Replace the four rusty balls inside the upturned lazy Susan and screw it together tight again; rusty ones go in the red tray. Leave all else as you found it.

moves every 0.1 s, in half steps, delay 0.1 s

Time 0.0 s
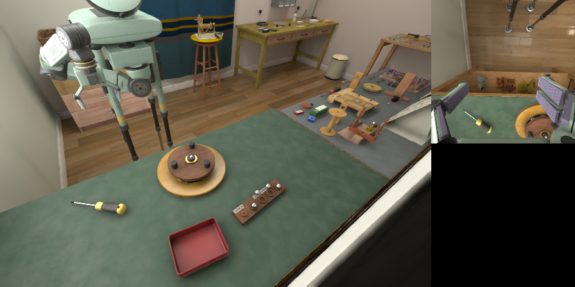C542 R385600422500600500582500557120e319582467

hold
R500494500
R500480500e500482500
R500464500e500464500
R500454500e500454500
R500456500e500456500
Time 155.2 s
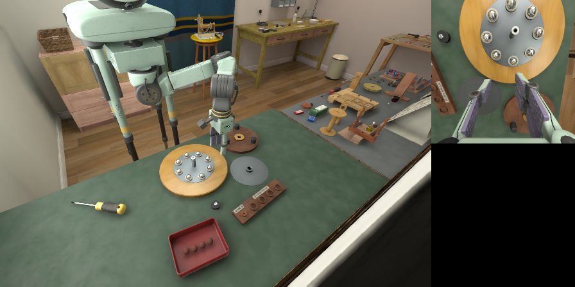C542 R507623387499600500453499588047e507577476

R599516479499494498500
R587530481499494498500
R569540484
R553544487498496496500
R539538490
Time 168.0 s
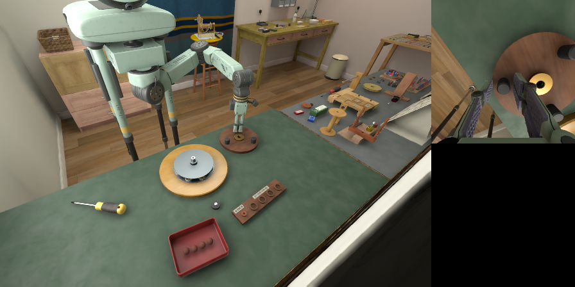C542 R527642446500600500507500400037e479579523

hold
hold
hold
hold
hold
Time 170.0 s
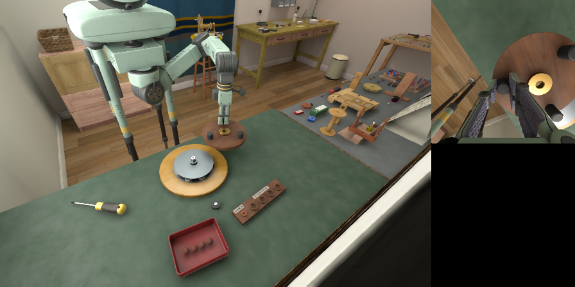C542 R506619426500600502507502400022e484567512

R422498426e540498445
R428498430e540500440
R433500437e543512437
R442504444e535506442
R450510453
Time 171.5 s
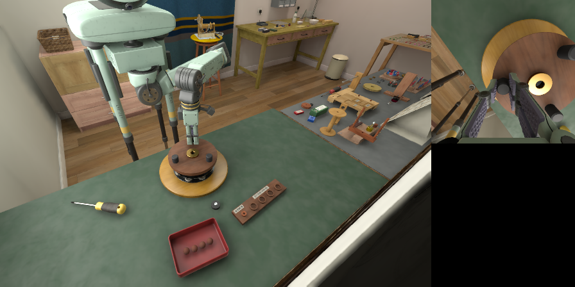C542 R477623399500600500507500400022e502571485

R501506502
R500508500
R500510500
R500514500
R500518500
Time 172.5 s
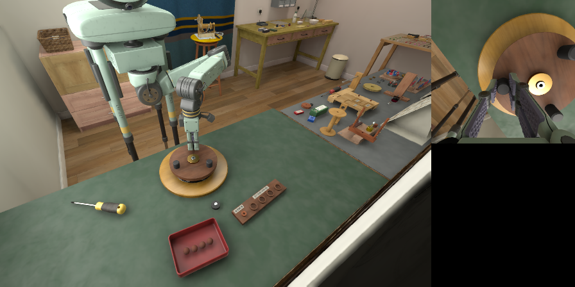C542 R477632399500600500507500400022e503574486

R500498500497500499500
hold
hold
hold
R500500500499500498525
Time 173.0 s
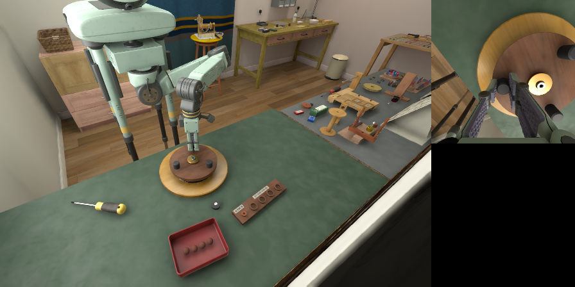C542 R477632399500600499507499400022e503574486

hold
hold
hold
hold
hold
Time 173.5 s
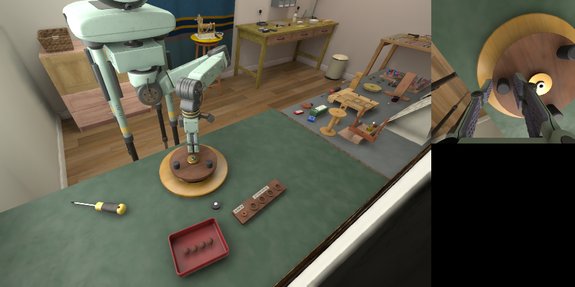C542 R477632399501600499507499400046e503574486

R498498501
R500484500
R500468500
R502454495500502500500
R504446488501504502500
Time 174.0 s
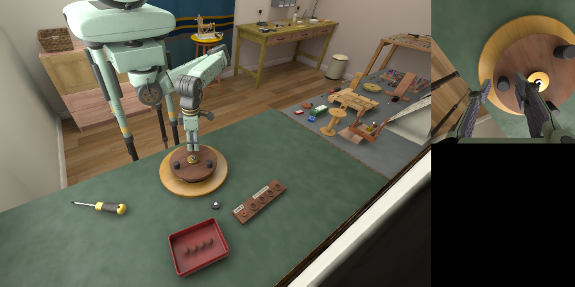C542 R477629399501600499507499400047e502573486

R511456474501508502500
R518470456500510500500
R528482430502512499500
R535492412502516499500e520500412
R539498402500518500500e519510405
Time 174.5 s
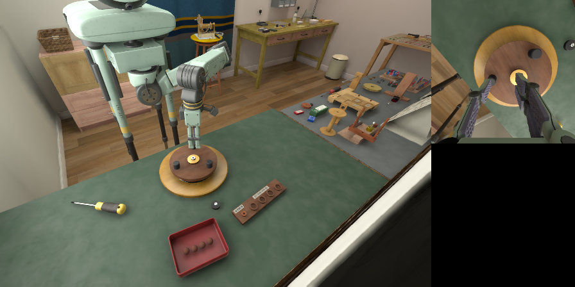C542 R481618389500600500500500400047e503568476

R542502398497518499500
R542506396497518499500
R541512399499516498500
R535524412499516498500
R532536424499514498500
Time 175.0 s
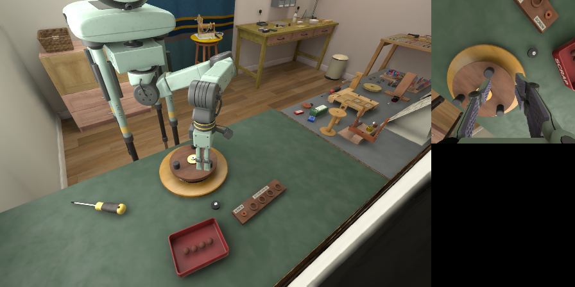C542 R492619362499600500484500401047e506571450

R528552432497514499500
R526562437497514499500
R522558448497514499500
R517548458499512498500
R513536469
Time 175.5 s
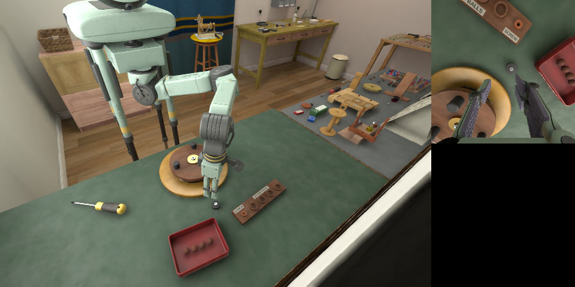C542 R499632345499600500471500404047e506578434

R509524479
hold
R501504497
hold
hold
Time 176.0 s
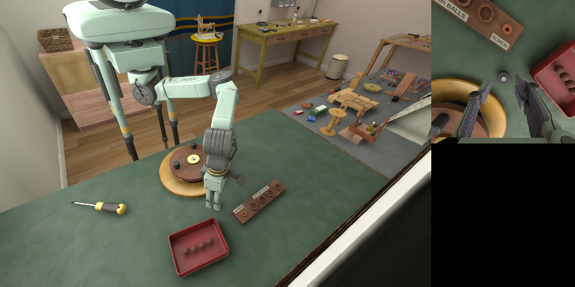C542 R501637340500600500468500405047e505581429

hold
R500512500
R500526500
R500534500
R500532500
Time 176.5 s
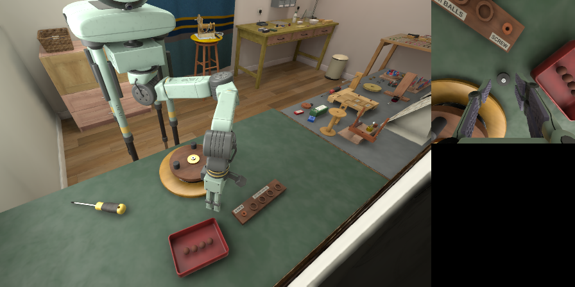C542 R501639340500600500468500405047e506583430

R500524500
R500518500
R500510500
hold
hold
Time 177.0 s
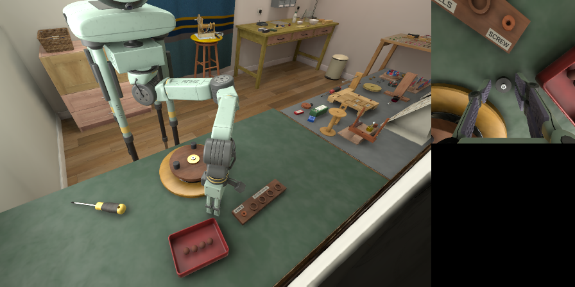C542 R501646340500600500468500405047e506586430

R500500500498500501460
R500500500500500500460
R500500500500500500460
R499500498500500500460
R500500500
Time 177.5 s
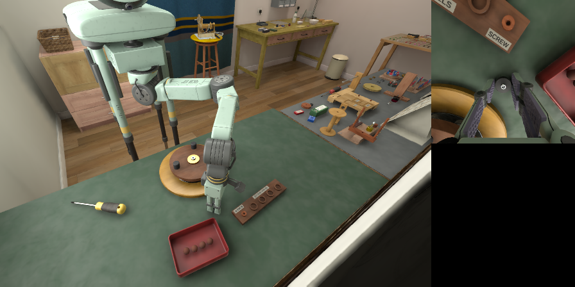C542 R501646340500600500468500405031e506586430

hold
hold
hold
R500496500
R500484500
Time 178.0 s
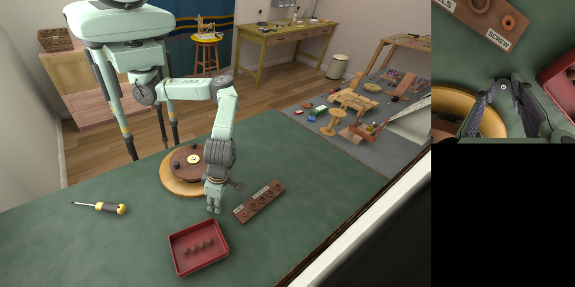C542 R501646340500600500468500405030e506586430

R500468500
R500450500500492500500
R500438500500482500500
R500434500500474500500
R499438503500468500500
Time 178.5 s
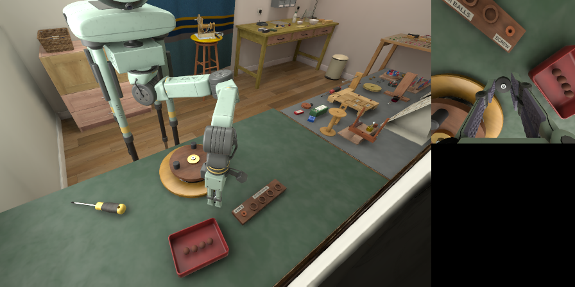C542 R501634340500600500476500403030e505580430

R491444510500466500500e494474507
R485454521500466500500
R476470536501468502500
R470482547501466502500
R465492551502464499500
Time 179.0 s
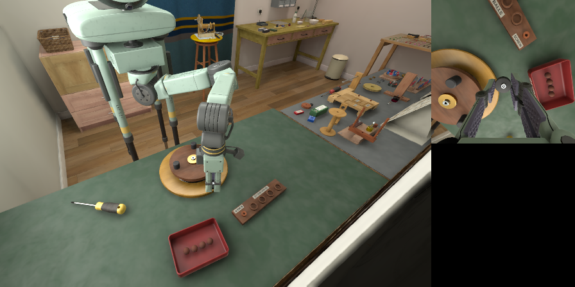C542 R497622345500600499507499400030e504573434

R463498552503464501500
R465500551501464502500
R465500551501464502500
R464500554501464502500e503494544
R463500552501464502500e510516539
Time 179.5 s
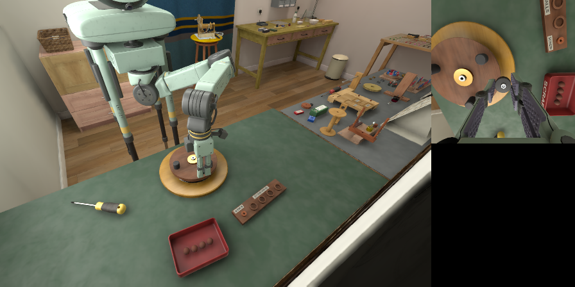C542 R487621360501600500541499409030e505567447

R465502551501464502500e508514540
R467502550501464502500e500496541
R467504550502466499500e495486541
R469506545502470499500
R475508534501480502500
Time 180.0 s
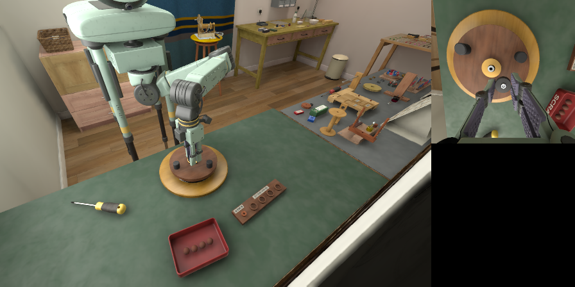C542 R478622373501600500568499427030e505567458

R485508521
R493506509
R497502503
hold
R500500500
hold
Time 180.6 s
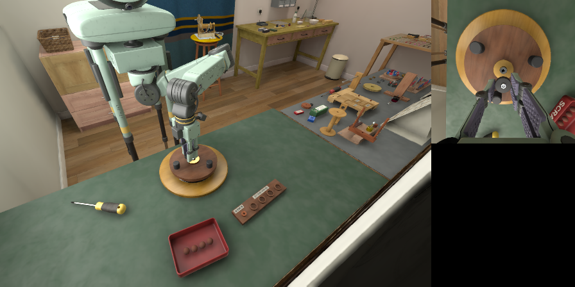C542 R475623378500600500572500431030e505567463

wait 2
R505504507500498500500
R511508511500494500500
R514510514500486500500
R512510514500482500500
R509508511500486500500
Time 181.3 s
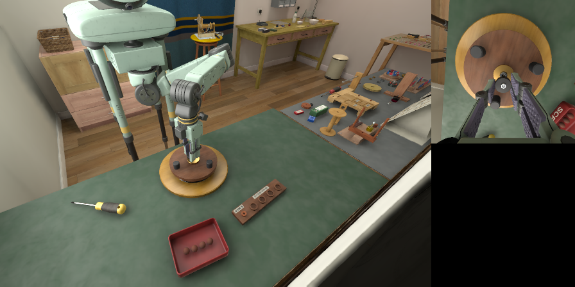C542 R477625380500600500577500436030e505567465

R508506508
R506506504
R503506501
R500506500
R498506501
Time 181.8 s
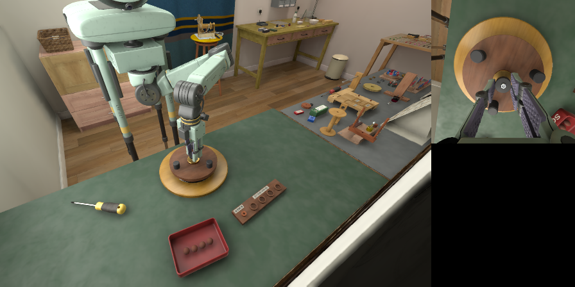C542 R478627381500600500580500439030e504567468

R500506500
R500506500
R500506500
R500506500
hold
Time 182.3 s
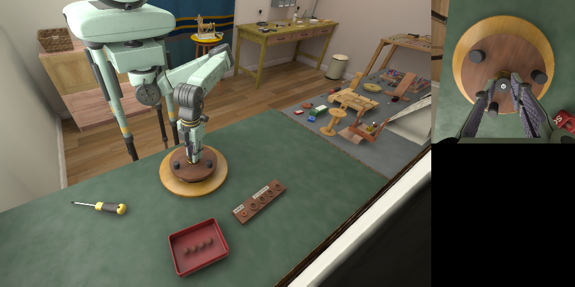C542 R478629381500600500580500439030e505568468

hold
hold
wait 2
R500496500
R500494500
R500492500
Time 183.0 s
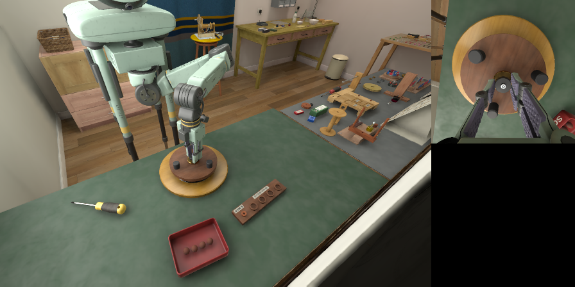C542 R478629381500600500579500439030e505568468

R500492500
R500492500
R499492498
R492488490
R486486482
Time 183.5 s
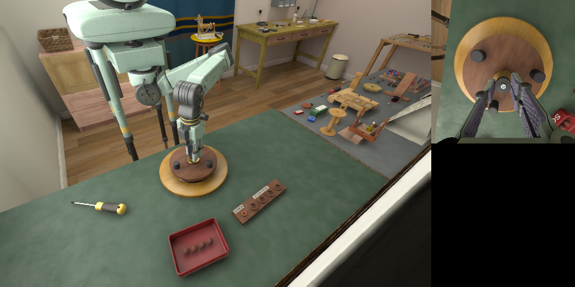C542 R478627381500600500580500439030e504567468

R486488482
R488488486
R492492490
hold
hold
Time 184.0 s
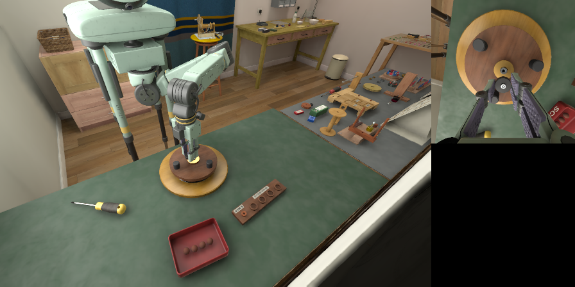C542 R475623377500600500580500439030e504564463

hold
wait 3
R505504507
R511508511e503510512
R512510514500498500500e504512516
R512510514e502508516
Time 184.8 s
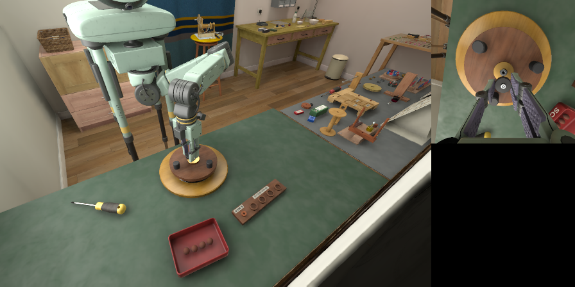C542 R476624378500600500579500439030e504566465

R510508513e501508513
R506506510
R504506505
R501506502
R500506500
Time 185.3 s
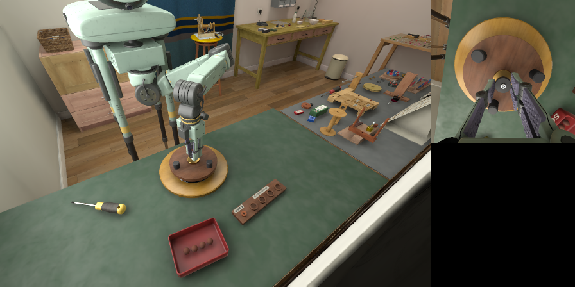C542 R479626381500600500580500440030e505568468

R500506500
R500506500
R500506500
R500506500
R500504500
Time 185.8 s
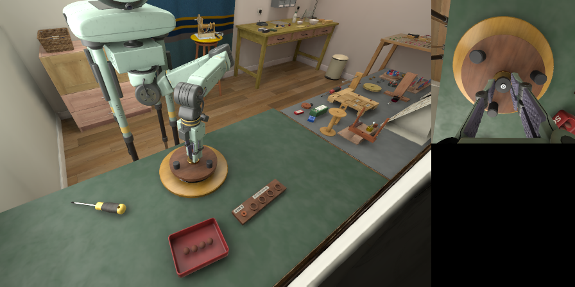C542 R479628381500600500580500440030e505568468

R500502500
R500502500
hold
hold
hold
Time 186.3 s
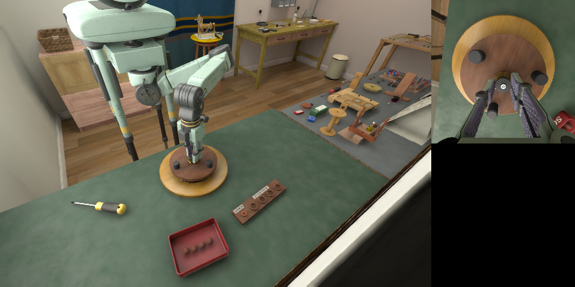C542 R478629381500600500580500440030e505568468

hold
hold
R500502500
R500504500
R500506500
R500504500
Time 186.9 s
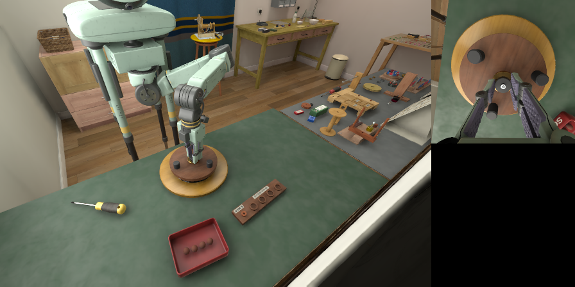C542 R479630381500600500580500440030e505569468

hold
hold
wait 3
R500500500500500500510
hold
hold
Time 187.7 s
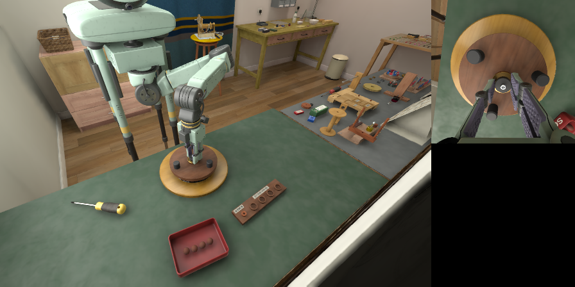C542 R479630381500600500580500440032e505569468

hold
R500498500
R499492498
R497488499
R497488499
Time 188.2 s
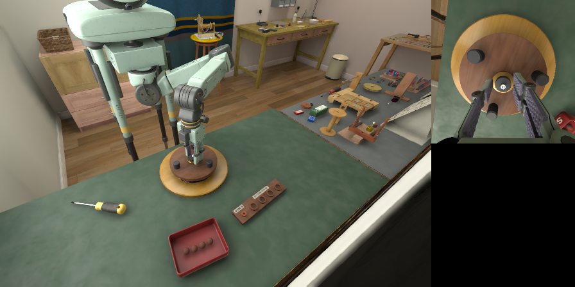C542 R479629381500600500580500440040e505569468

R500490500
hold
hold
hold
R500500500500500500468
hold
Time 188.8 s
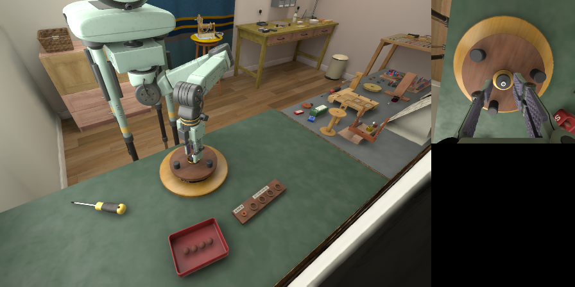C542 R478627381500600500580500440040e505568468

hold
hold
hold
hold
hold
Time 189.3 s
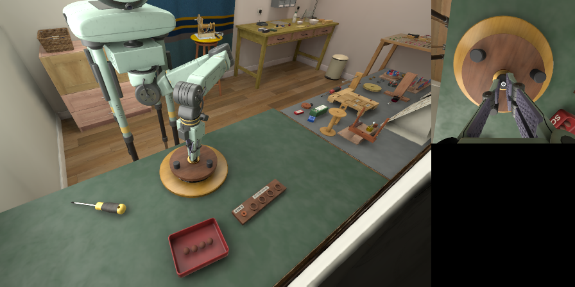C542 R478627381500600500580500440008e505568468

hold
R500500500500512500500
R500500500500536500500
R500500500500566500500
R500502500500592500500
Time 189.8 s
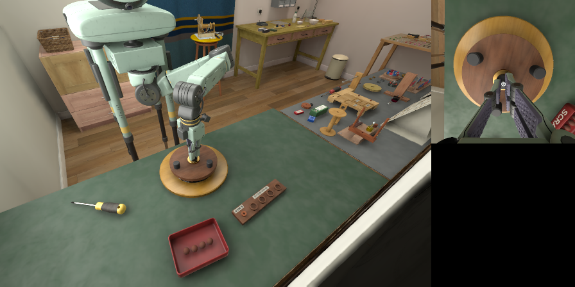C542 R478627381500600500568500427008e505569468

R500502500500606500500e517548489
R500502500500612500500
R500502500500612500500
R500502500500612500500e508530492
R502502499500612500500e502508499
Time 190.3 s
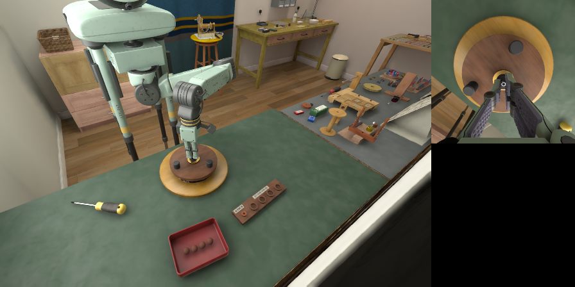C542 R478627381500600500476500403008e509580465

R502502499500612500500
R502502499500610500500e500500500
R499502498500610500500
R499502498500610500500e498492501
R499502498500612500500e499494503
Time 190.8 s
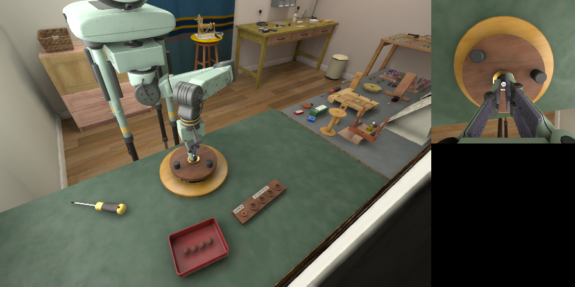C542 R479628381500600500404500471008e510582464

R499502498500612500500e500500500
R499502498500612500500e500500500
R499502498500610500500
R499502498500610500500e500498500
R499504498501612502500
